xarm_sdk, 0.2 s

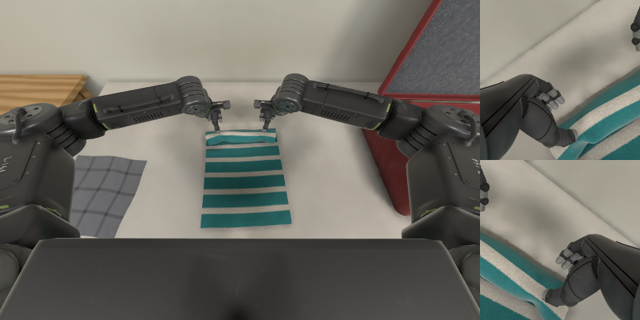R 534 -84 823, -16 17 -97, 99 3 -16, 42, tips 12 12 105, 17 67 105, 3 67 105, -10 67 103, -23 69 92. L 530 78 823, -15 -18 -97, -99 -3 16, 43, tips 13 -12 104, 18 -67 106, 3 -67 105, -11 -68 102, -24 -69 92. Base. Head 0 60. Camera 122 0 1284, 50 0 -87, 0 -100 0
right.set_servo_cartesian([534.3, -83.6, 823.0, -170.8, -9.8, 90.1])
right.set_gripper_position(446)
right.move_thumb(12.4, 12.0, 104.6)
right.move_index(17.2, 67.3, 105.0)
right.move_middle(3.3, 66.6, 105.5)
right.move_ring(-10.2, 66.7, 102.5)
right.move_little(-22.8, 68.8, 92.1)
left.set_servo_cartesian([529.7, 77.5, 822.8, 170.9, -10.1, -86.5])
left.set_gripper_position(450)
left.move_thumb(13.0, -11.8, 104.4)
left.move_index(17.9, -66.9, 105.6)
left.move_middle(3.0, -67.1, 105.3)
left.move_ring(-10.6, -67.6, 102.3)
left.move_little(-23.6, -68.5, 91.8)
base.move(0.0, 0.0, 0.0)
head.move(0.1, 60.1)

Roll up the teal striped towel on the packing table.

right.set_servo_cartesian([545.3, -83.6, 823.3, -170.8, -9.8, 90.1])
right.set_gripper_position(445)
right.move_thumb(12.5, 11.8, 104.7)
right.move_index(17.6, 67.4, 105.4)
right.move_middle(3.3, 66.8, 105.8)
right.move_little(-22.8, 68.9, 92.1)
left.set_servo_cartesian([540.7, 77.5, 823.1, 171.0, -10.1, -86.5])
left.set_gripper_position(451)
left.move_thumb(13.0, -11.4, 104.6)
left.move_index(17.7, -66.4, 105.5)
left.move_middle(2.9, -66.7, 104.7)
left.move_little(-23.5, -68.6, 91.8)
base.move(-8.7, 0.0, 0.0)
head.move(0.0, 60.0)
